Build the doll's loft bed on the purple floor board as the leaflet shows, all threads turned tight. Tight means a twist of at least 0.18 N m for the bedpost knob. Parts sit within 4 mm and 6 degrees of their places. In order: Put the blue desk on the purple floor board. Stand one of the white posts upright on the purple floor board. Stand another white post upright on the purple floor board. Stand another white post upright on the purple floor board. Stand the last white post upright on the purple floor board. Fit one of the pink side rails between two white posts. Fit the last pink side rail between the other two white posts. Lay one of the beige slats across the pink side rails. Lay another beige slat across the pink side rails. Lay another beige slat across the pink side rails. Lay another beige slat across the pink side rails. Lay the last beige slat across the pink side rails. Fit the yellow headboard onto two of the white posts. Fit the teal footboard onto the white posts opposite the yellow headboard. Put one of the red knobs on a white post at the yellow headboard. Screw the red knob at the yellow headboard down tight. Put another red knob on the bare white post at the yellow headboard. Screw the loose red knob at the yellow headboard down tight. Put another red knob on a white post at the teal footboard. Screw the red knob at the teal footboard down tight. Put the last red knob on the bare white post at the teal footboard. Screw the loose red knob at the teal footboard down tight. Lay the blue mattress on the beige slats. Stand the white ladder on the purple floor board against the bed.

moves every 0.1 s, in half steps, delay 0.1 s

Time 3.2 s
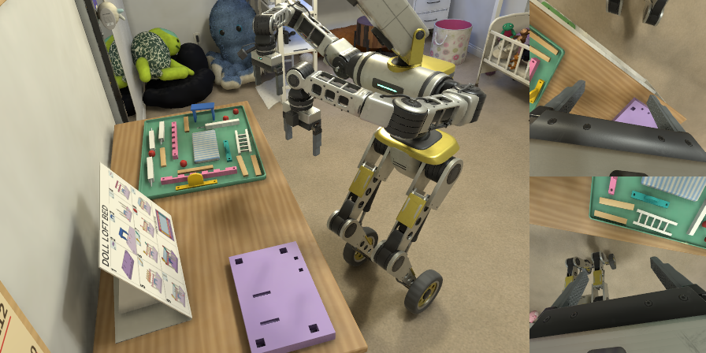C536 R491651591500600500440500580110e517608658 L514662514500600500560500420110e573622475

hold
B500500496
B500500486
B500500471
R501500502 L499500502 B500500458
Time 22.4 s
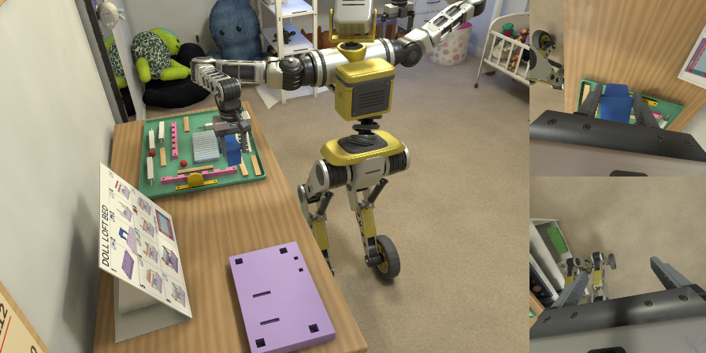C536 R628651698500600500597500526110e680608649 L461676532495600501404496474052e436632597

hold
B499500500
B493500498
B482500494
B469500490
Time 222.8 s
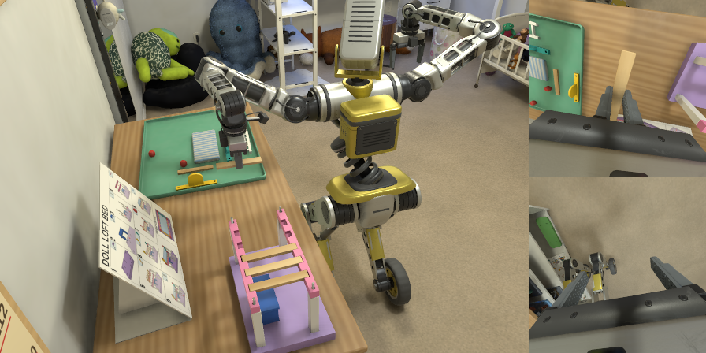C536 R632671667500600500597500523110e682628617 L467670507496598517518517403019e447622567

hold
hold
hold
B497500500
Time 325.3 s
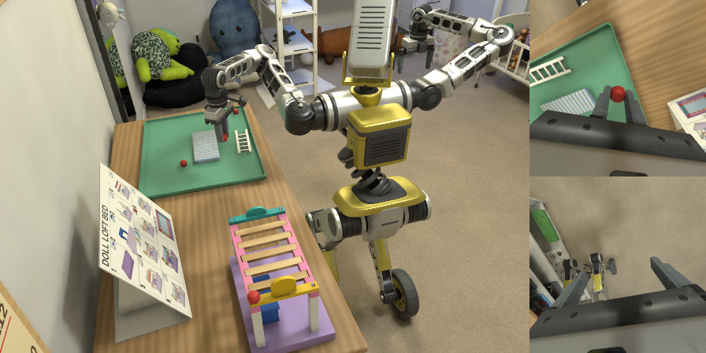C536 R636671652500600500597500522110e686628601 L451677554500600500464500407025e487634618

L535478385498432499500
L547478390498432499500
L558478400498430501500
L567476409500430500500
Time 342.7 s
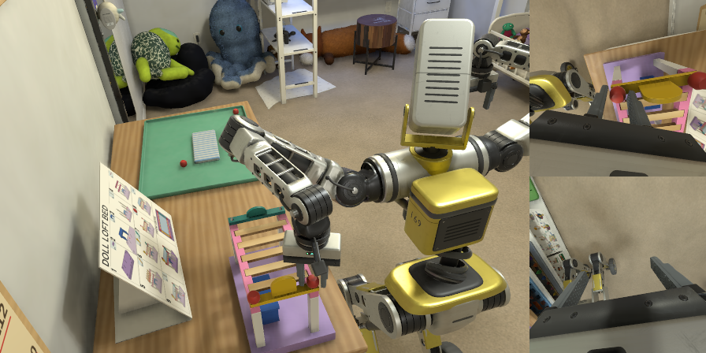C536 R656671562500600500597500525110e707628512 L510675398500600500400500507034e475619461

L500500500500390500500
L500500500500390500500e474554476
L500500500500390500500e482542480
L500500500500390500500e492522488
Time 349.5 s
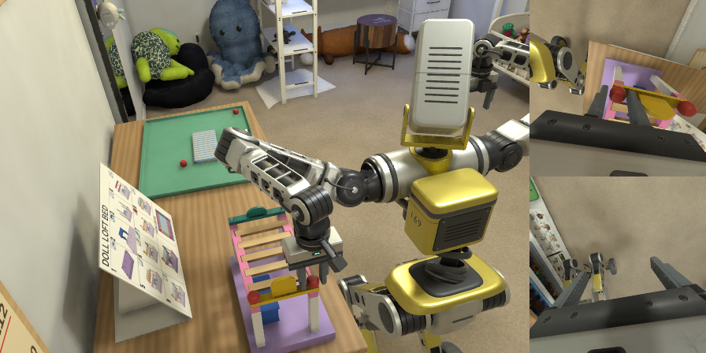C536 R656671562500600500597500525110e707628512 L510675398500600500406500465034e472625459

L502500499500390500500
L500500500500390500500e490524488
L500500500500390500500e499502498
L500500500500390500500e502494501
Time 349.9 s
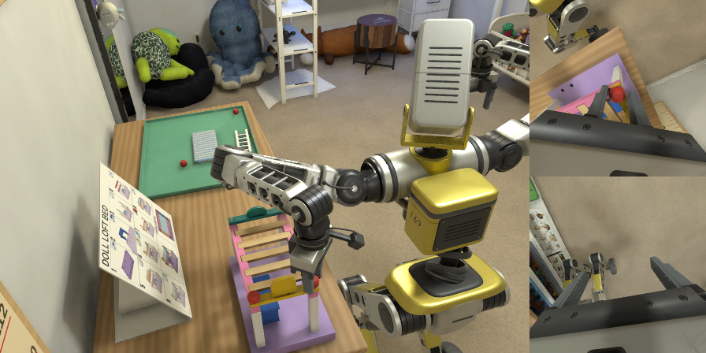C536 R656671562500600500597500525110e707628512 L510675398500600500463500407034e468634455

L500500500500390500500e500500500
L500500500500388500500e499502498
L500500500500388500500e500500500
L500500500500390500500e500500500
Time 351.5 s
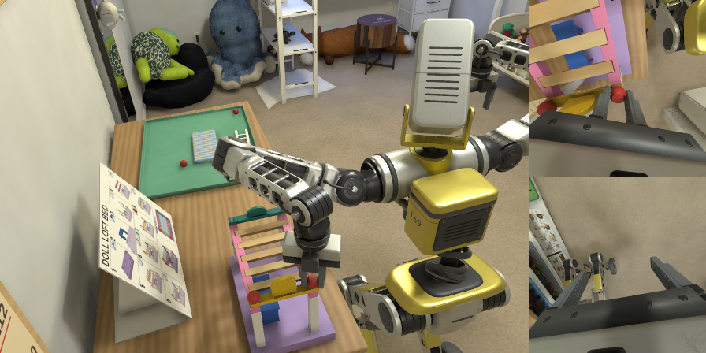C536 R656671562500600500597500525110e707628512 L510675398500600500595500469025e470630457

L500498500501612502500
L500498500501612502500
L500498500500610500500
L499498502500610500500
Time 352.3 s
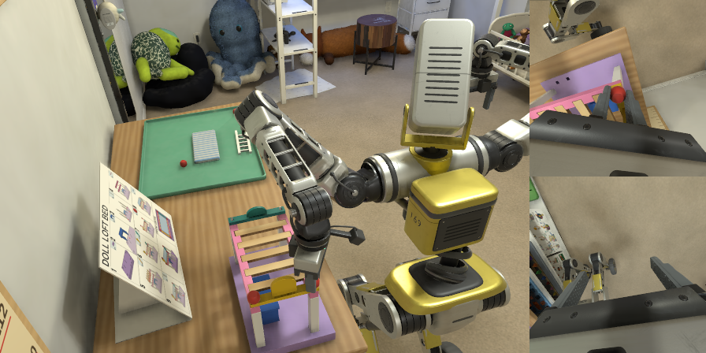C536 R656671562500600500597500525110e707628512 L510675398500600500458500409025e486607465

L500500500500612500500
L500500500500610500500
L500498500500610500500e554468499
L500498500500610500500e529484500
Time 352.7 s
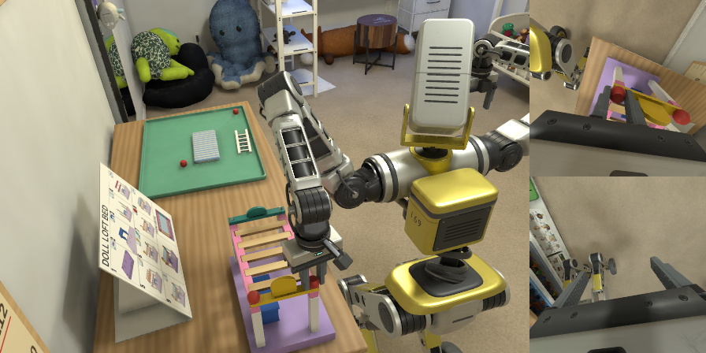C536 R656671562500600500597500525110e707628512 L510675398500600500407500462025e499597465

L500498500500610500500e513494500
L500498500500610500500e504498501
L500498500500610500500e500500500
L500500500500610500500e496502501
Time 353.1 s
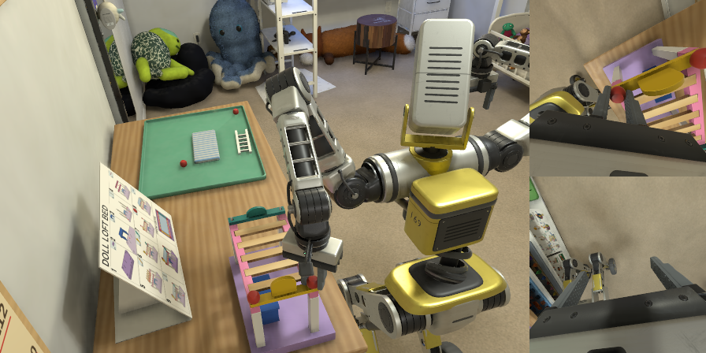C536 R656671562500600500597500525110e707628512 L510675398500600500410500544025e504594465

L500500500500612500500e502498501
L500500500500612500500e506496500
L500498500500610500500e502498501
L500498500500610500500e498502501
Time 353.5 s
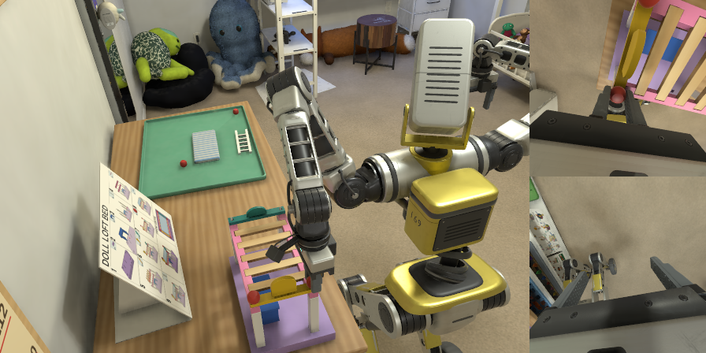C536 R656671562500600500597500525110e707628512 L510675398500600500473500596025e504594465

L500500500500612500500e498502501
L500500500500612500500e520490498
L500500500500610500500
L500498500501602502500e554478492
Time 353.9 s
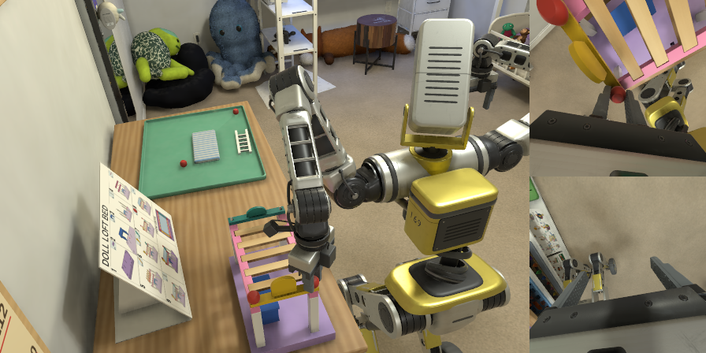C536 R656671562500600500597500525110e707628512 L510675398501600500563500578025e506593465

L500498500501564502500
L498498501500522500500
L500498500500504500500
hold
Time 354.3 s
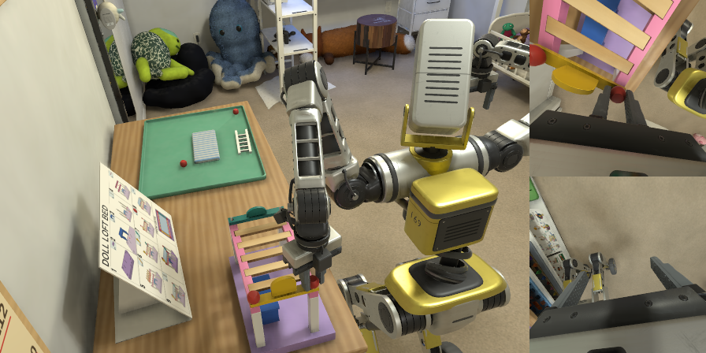C536 R656671562500600500597500525110e707628512 L510675398500600500588500548025e513590464

L500498500500492500510
L500498500500454500509
L500500500500412500500e439524512
L501502502500394500500
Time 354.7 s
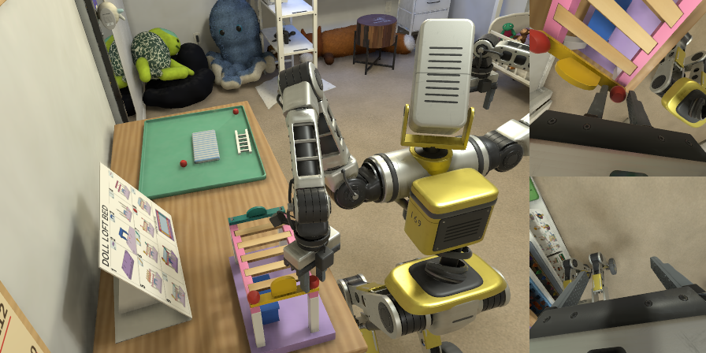C536 R656671562500600500597500525110e707628512 L510675398500600500574500568034e511591464

L500500500500392500500
L500500500500392500500e432542501
L500500500500392500500
L500500500500392500500
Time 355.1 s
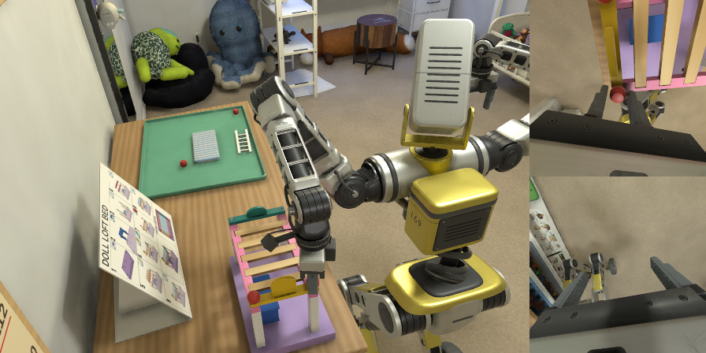C536 R656671562500600500597500525110e707628512 L510675398500600500500500600034e495600466

L500500500500394500500e442550494
L500502500500394500500
L500502500500392500500
L500500500500392500500
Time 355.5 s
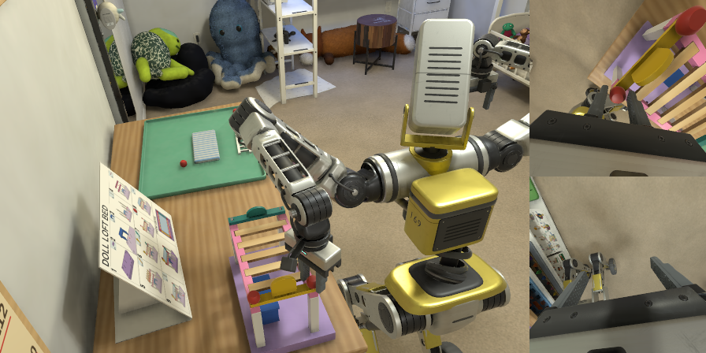C536 R656671562500600500597500525110e707628512 L510675398500600500427500568034e483610464

L500500500500392500500e458554483
L500500500500392500500
L500500500500392500500
L500500500500392500500
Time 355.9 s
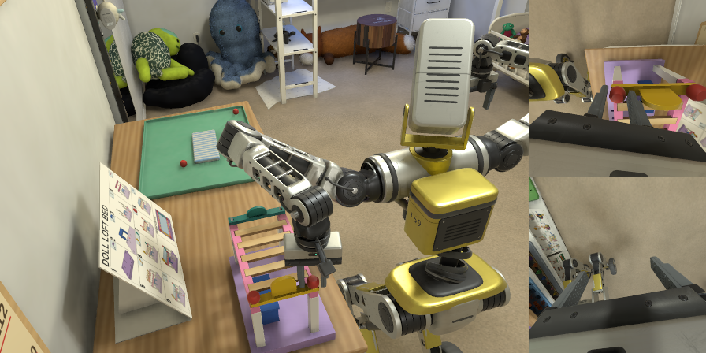C536 R656671562500600500597500525110e707628512 L510675398500600500400500492034e474622460

L500500500500392500500e474554476
L500500500500392500500
L500500500500392500500e490526486
L500502500500392500500e499502498
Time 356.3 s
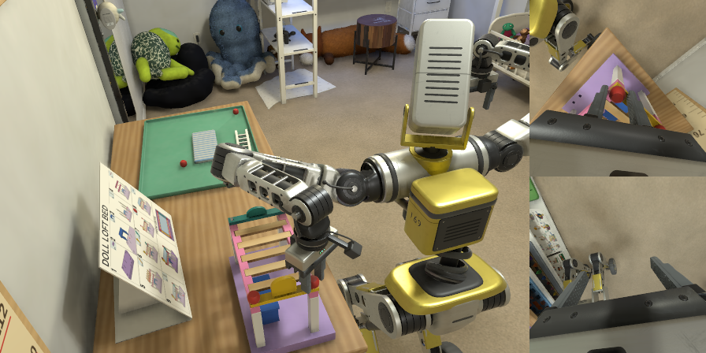C536 R656671562500600500597500525110e707628512 L510675398500600500438500421034e468633456

L501502502500392500500e499504498
L500500500500392500500e499504498
L500500500500400500500e501500498
L500500500500438500500
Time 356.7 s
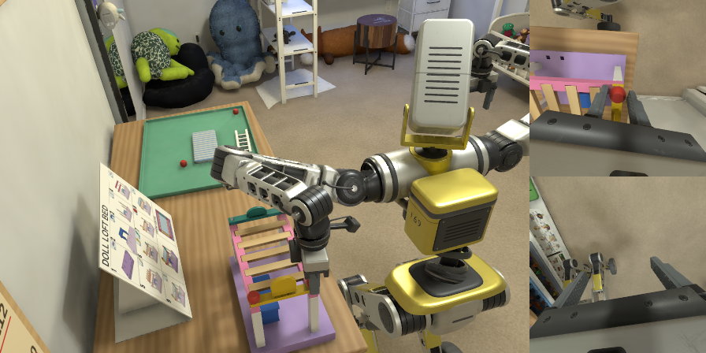C536 R656671562500600500597500525110e707628512 L510675398500600500515500401034e468634455

hold
hold
hold
L500500500500548500466
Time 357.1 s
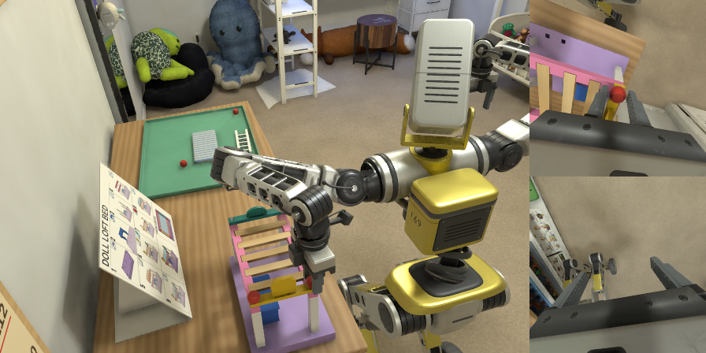C536 R656671562500600500597500525110e707628512 L510675398500600500533499406034e468635455

L500500500500596500500
L501500502501614502500
L500500500502616499500
L500500500502614499500
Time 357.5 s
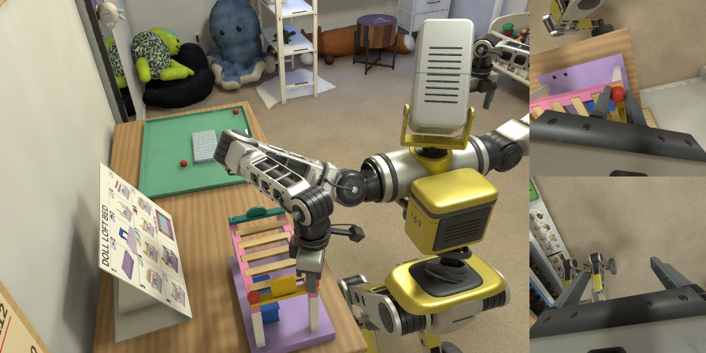C536 R656671562500600500597500525110e707628512 L510675398500600500465500406025e471626459

L501500502500614500500
L501500502500614500500
L500500500500616500500
L500500500500616500500
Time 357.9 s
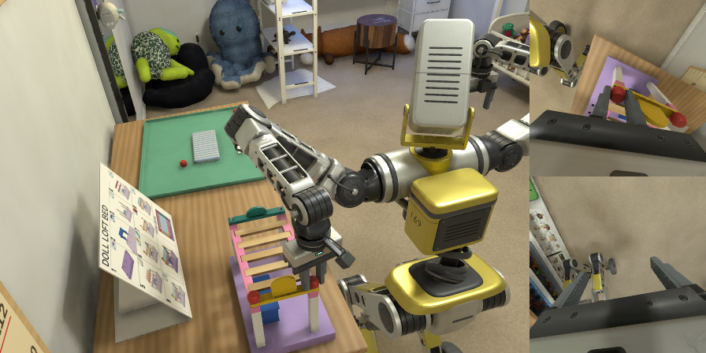C536 R656671562500600500597500525110e707628512 L510675398500600500406500466025e480614463

L500500500500614500500
L500500500500614500500e552454508
L500500500500608500500
L498500501500570500500
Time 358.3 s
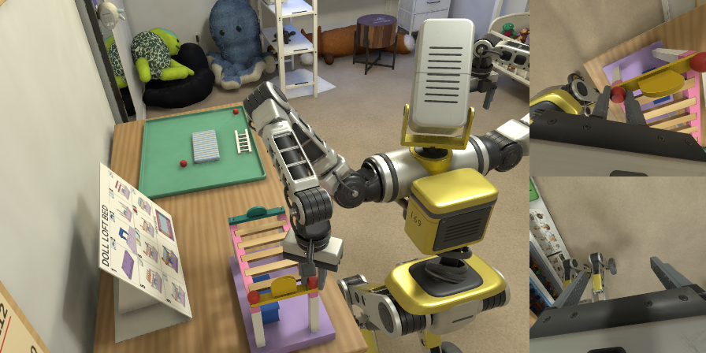C536 R656671562500600500597500525110e707628512 L510675398500600500408500540025e491602465

hold
L498500501500506500500
hold
L500500500500502500514
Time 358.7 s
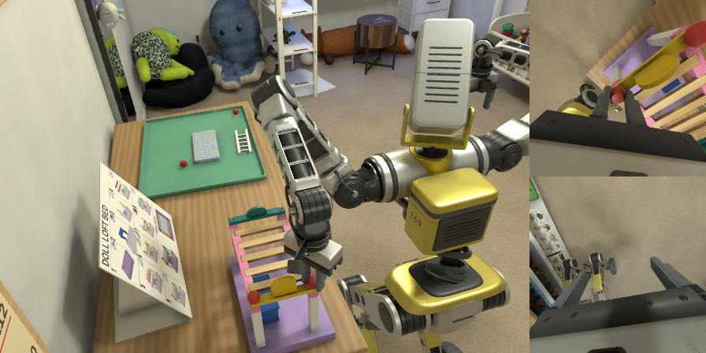C536 R656671562500600500597500525110e707628512 L510675398500600500424500565025e496599465

hold
hold
hold
L500496500
L499478502
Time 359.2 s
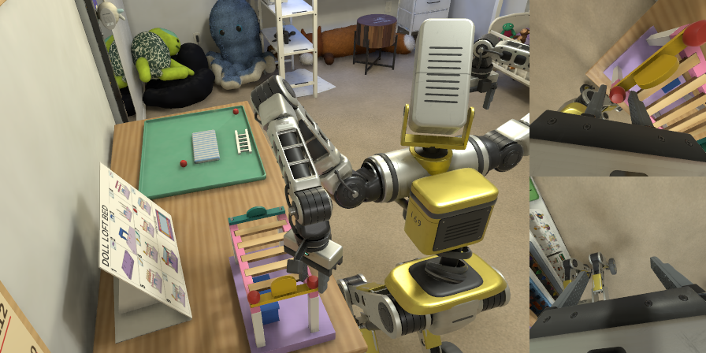C536 R656671562500600500597500525110e707628512 L510675398500600500425500566039e496599465

L498460509
L494460535500496500500
L483468563500490500500
L460482585500486500500
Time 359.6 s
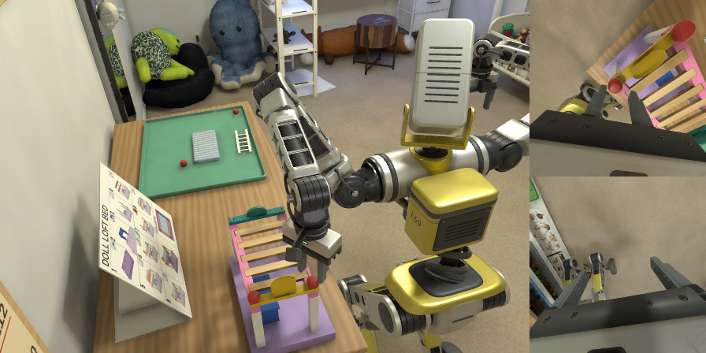C536 R656671562500600500597500525110e707628512 L509668401500600500424500565039e497599471

L438492593500484500500
L423498592502484499500
L418498589502484499500
L422498596502486501500
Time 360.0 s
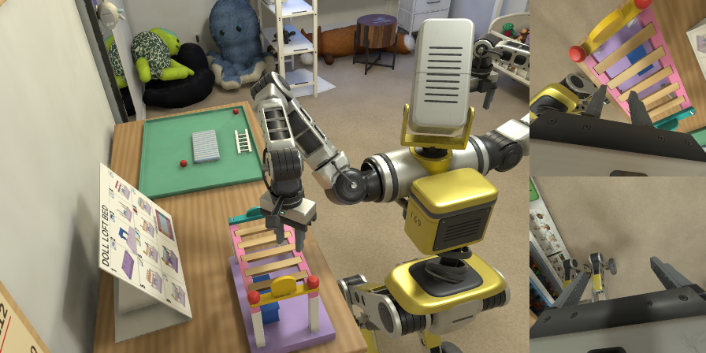C536 R656671562500600500597500525110e707628512 L497666421500600499417501556039e494609493

L432498603501488502500
L445498610501490502500
L457500617502490501500e555552580
L473502621502488501500e591522569
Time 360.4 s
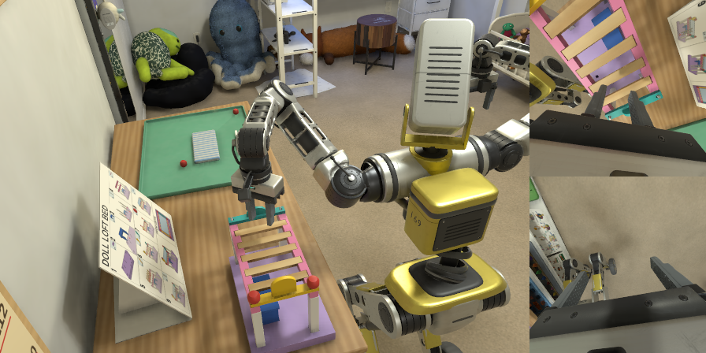C536 R656671562500600500597500525110e707628512 L482665443500600499412501548039e498623512

L484506623502488501500e617504557
L494516623502490501500e618510547
L502526620501490502500e602534541
L512534617501488502500e589560540
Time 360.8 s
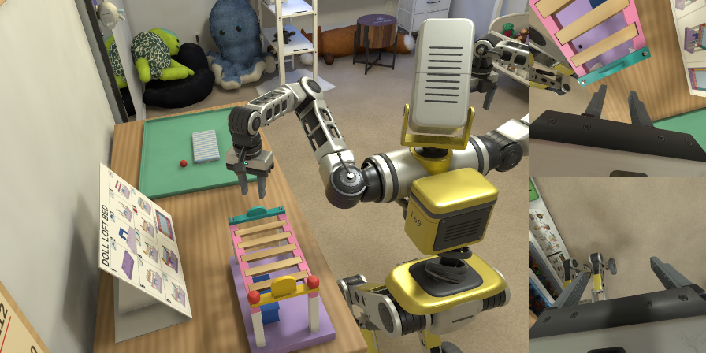C536 R656671562500600500597500525110e707628512 L478667469500600499409501541039e520628526

L517540616502486499500e581570535
L525544614502484499500
L530548610502484501500e574588518
L523550606502484501500e544616514
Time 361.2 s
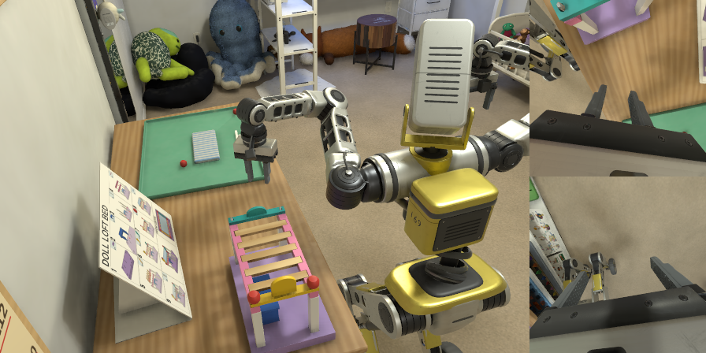C536 R656671562500600500597500525110e707628512 L482676495501600499405501531039e539643534

L507536575502488499500e515590508
L499516534e501538502
hold
hold
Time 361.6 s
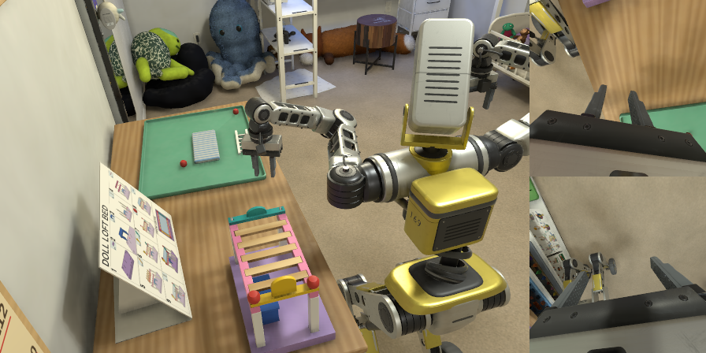C536 R656671562500600500597500525110e707628512 L485684510501600499403501523039e545661535

hold
hold
B505500500
B513500499
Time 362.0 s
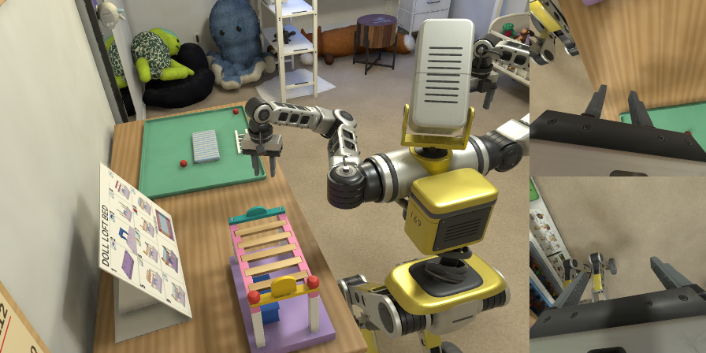C536 R656671562500600500597500525110e707628512 L485684510500600500403501523039e544660536

B523500499
B533500499
B542500498
B549500497
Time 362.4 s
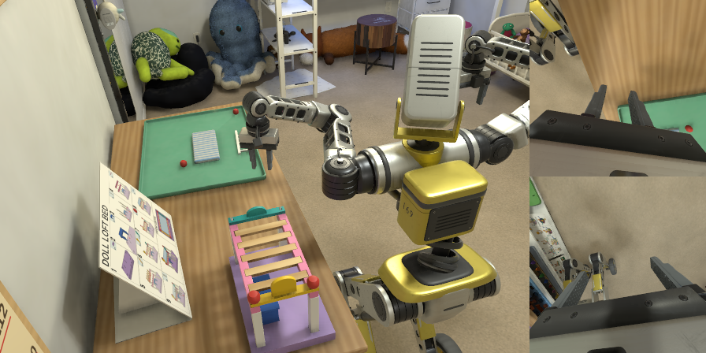C536 R653671573500600500597500525110e705628521 L482684522500600500403500523039e542660545

B554500497
B559500497
B564500497
B566500497
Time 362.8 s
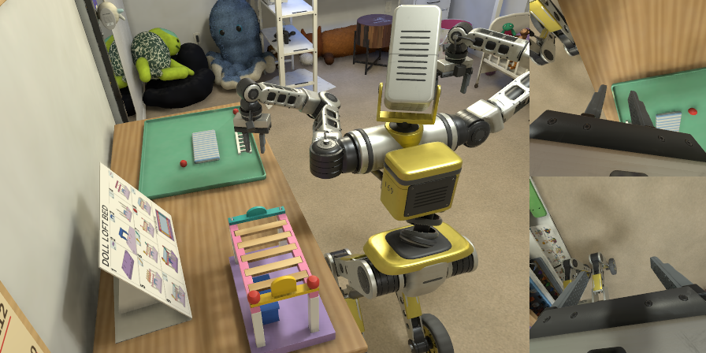C536 R648671596500600500597500524110e700628543 L476684547500600500403500524039e537660568

B567499497
B567499497
B566500497
B563500497
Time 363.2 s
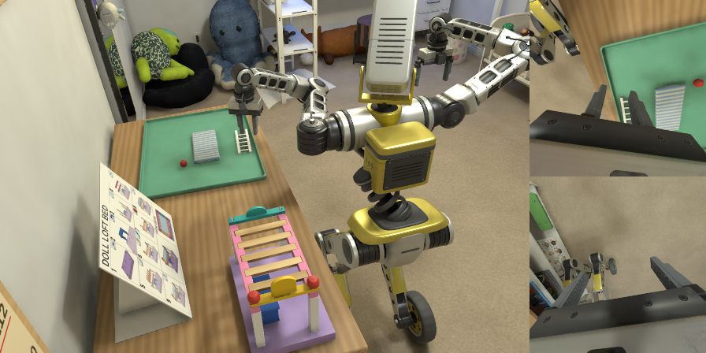C536 R642671625500600500597500523110e693628571 L470684577500600500403500525039e531660597

B558500497
B552500497
B546500498
B538500498
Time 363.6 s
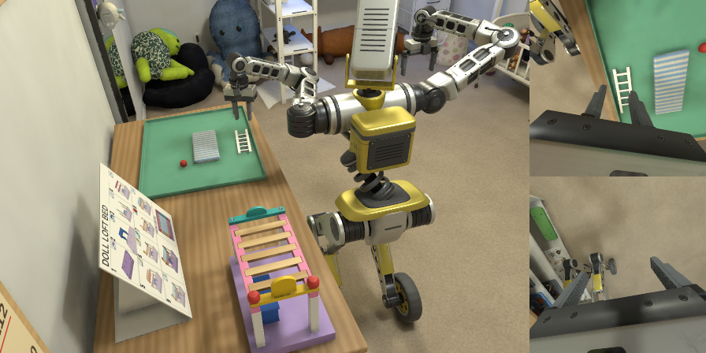C536 R637671649500600500598500522110e688628595 L465684603500600500403501526039e526660623

B530500499
B521500499
B511500499
hold
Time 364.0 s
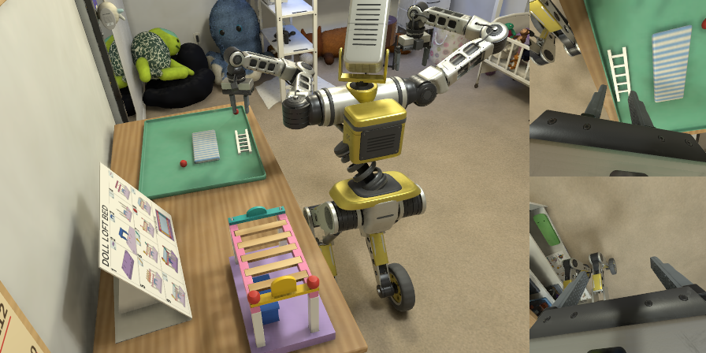C536 R635671660500600500598500522110e685628609 L462684615500600499404501526039e523660637

hold
hold
hold
hold
L492506515500498500500
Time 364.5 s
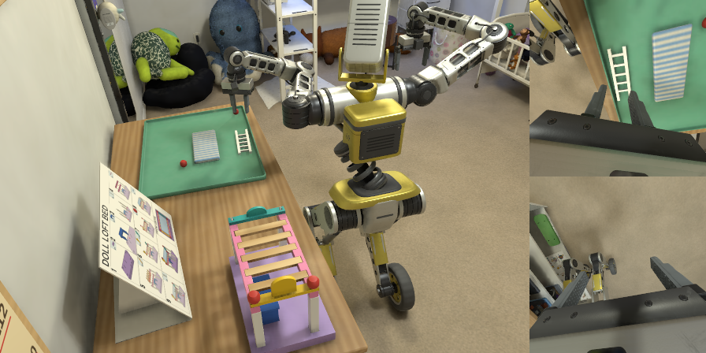C536 R635671660500600500598500521110e685628609 L462684615500600500404500526039e523660638

L483514534500496500500
L476524553500492500500e500508500
L472528567500490500500e500496500
L470532584500490500500e500500500
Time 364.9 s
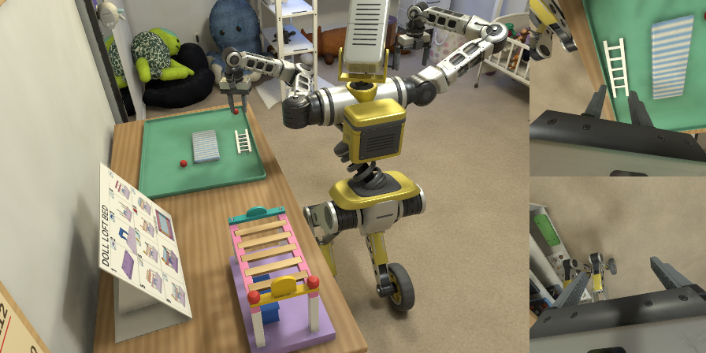C536 R635671660500600500598500521110e685628609 L459687622501600500403501523039e522662638

L470536596501488502500e490512501
L472540602502486501500
L476540603502486501500
L481540604502486501500
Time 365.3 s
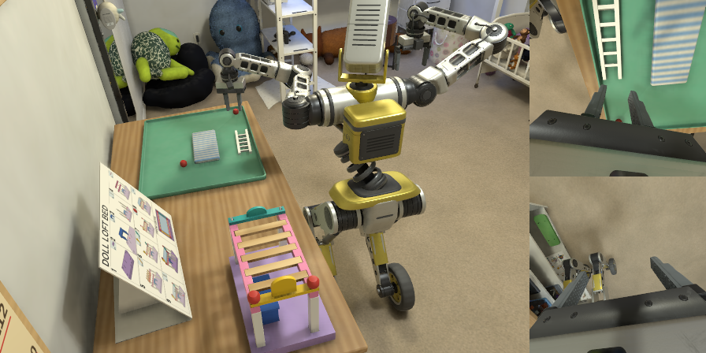C536 R635671660500600500598500521110e685628609 L454693639501600499401501516039e520664638

L485540605501486502500
L489540605501486502500
L493540602502486501500
L497534590502488501500
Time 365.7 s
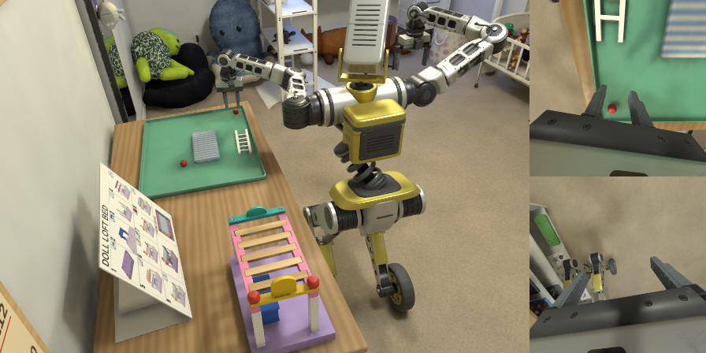C536 R635671660500600500598500521110e685628609 L449703664500600499400500504039e514665638

L501526573502492501500
L501520554502494501500
L501514537
L500508523502498499500
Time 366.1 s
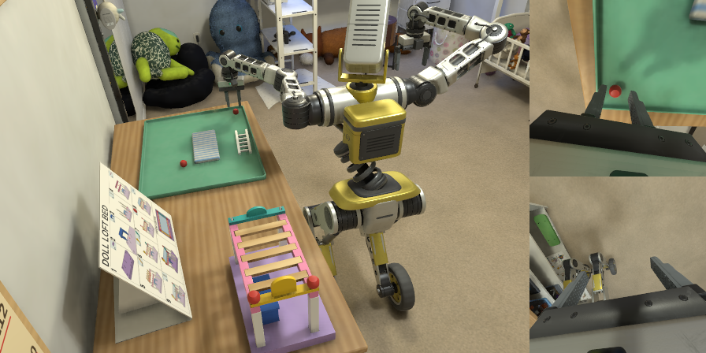C536 R635671660500600500598500521110e685628609 L450710681500600499400500497039e507665638

L501504512502498499500
hold
L501502502
hold
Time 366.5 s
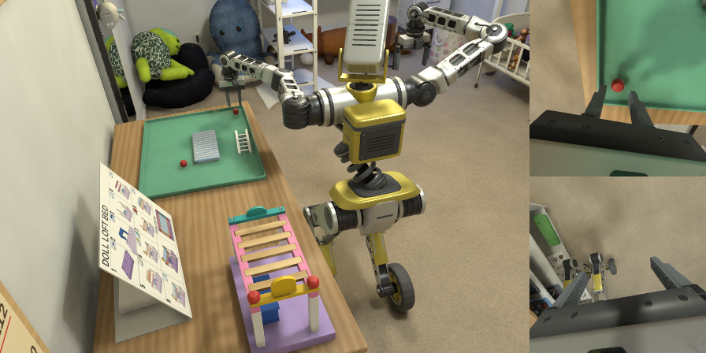C536 R635671660500600500598500521110e685628609 L450711684500600500400500495039e505665638

L500500500
hold
hold
L500512500500498500500
L500526500
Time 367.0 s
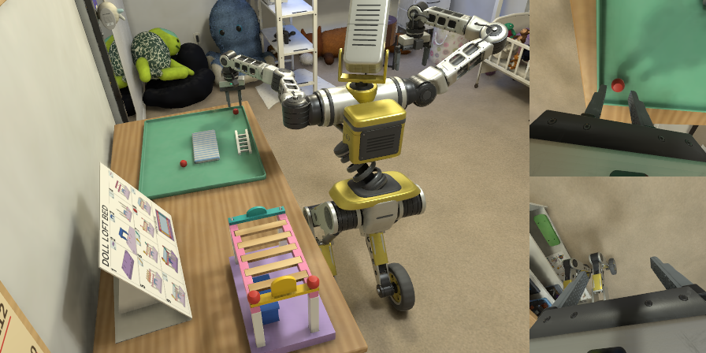C536 R635671660500600500598500521110e685628609 L450711684500600500400500495039e505665638

L500534500500498500500
L500534500
L499528498
L500518500
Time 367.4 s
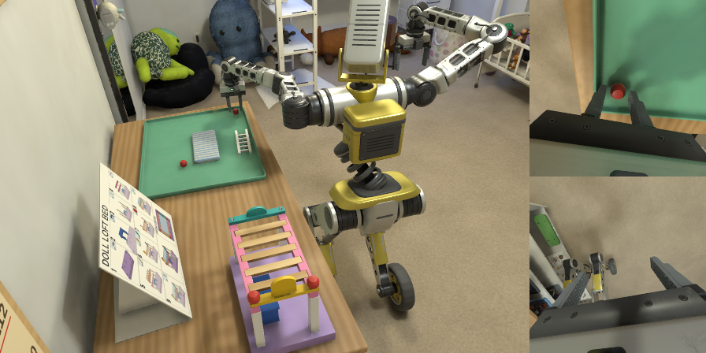C536 R635671660500600500598500521110e685628609 L450718684500600500400500494039e505668638

L500508500
hold
hold
hold
L500500500500500500461
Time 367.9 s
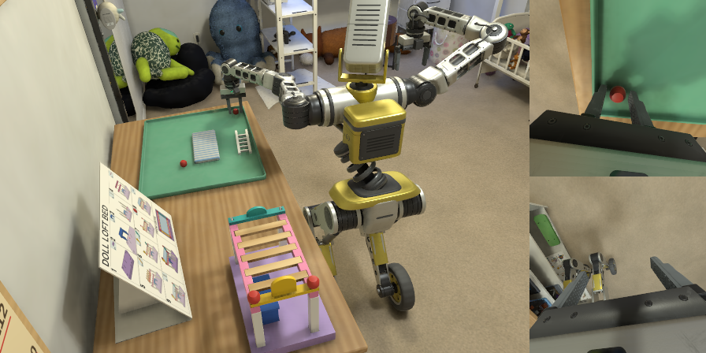C536 R635671660500600500598500521110e685628609 L450720684500600500400500494039e505670638

hold
hold
hold
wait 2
L500480500
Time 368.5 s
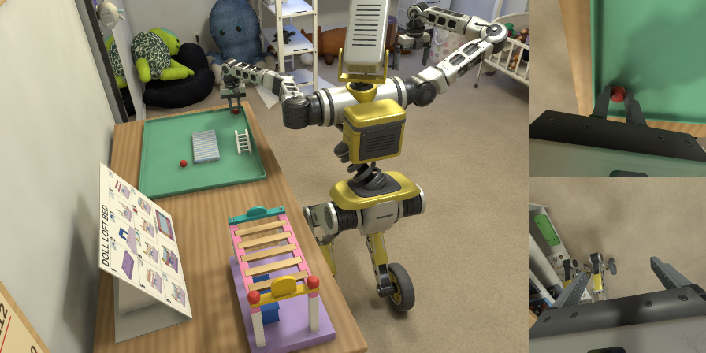C536 R635671660500600500598500521110e685628609 L450720684500600500400500494025e505670638

L499458496500498500500
L497444476500490500500
L494444450500480500500
L493454419498468501500
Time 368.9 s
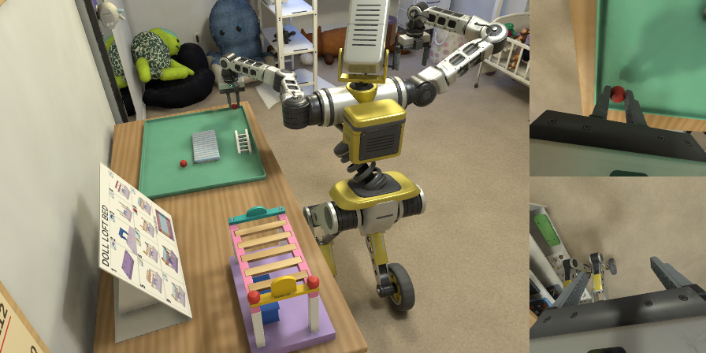C536 R635671660500600500598500521110e685628609 L449711680500600501401500489025e507666638

L494464393498456501500
L494472381498450499500
L494474379498450499500
L494472379498452499500
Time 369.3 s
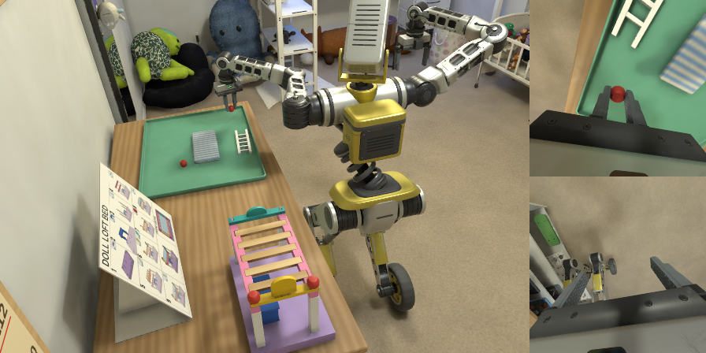C536 R635671660500600500598500521110e685628609 L448703657500600500410500457025e515665638

L496472380498452501500
L496472380500450500500e496478501
L495472378498450499500e485470500
L495472378498450499500e477462500
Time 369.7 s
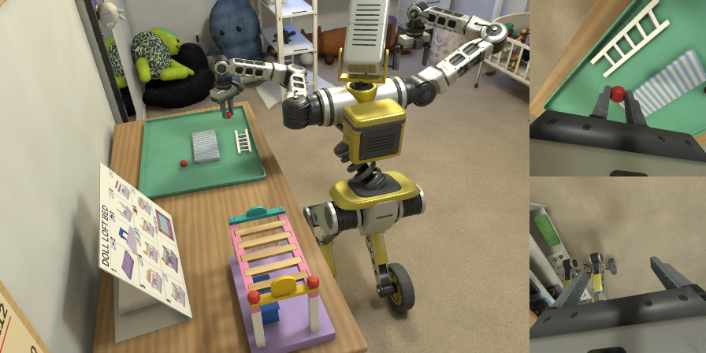C536 R635671660500600500598500521110e685628609 L447697631500600501432501427025e517662638

L498472380498450501500e468454497
L498472380498450501500e457460496
L495470378498448499500e446454493
L485470379498448499500e431442485
